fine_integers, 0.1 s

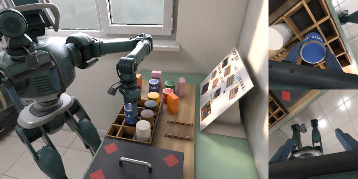R 314 -161 342, 0 0 -100, 0 -100 0, 110. L 410 137 130, 0 -1 -100, -91 41 0, 57. Base. Camera 832 -353 638, -53 66 -53, 80 60 -5
31367,-16083,34198,-31416,-3,6,11000,41049,13746,12976,17048,-26310,139,5690,0,0,0

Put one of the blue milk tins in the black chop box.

31354,-16084,34204,-31416,-4,3,11000,41060,13840,12277,17060,-26337,83,4711,-15,-4,0
